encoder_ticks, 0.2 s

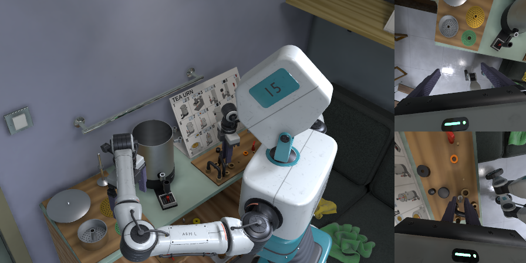R joints 95 66 -117 112 -97 69 -6, 398 -328 61, 0 0 -100, -79 61 0, 25. L joints 103 46 -86 94 -80 103 -130, 478 240 291, 0 0 -100, 0 -100 0, 128. Torso joints 362. Base. Camera -160 923 1384, 37 -66 -65, -86 -51 1
3131,2797,720,3321,950,2834,1982,25,3224,2570,1067,3118,1142,3215,565,128,362,0,0,2048

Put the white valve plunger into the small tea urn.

3116,2797,717,3313,945,2815,1970,25,3224,2570,1067,3118,1142,3215,565,128,362,0,0,2048
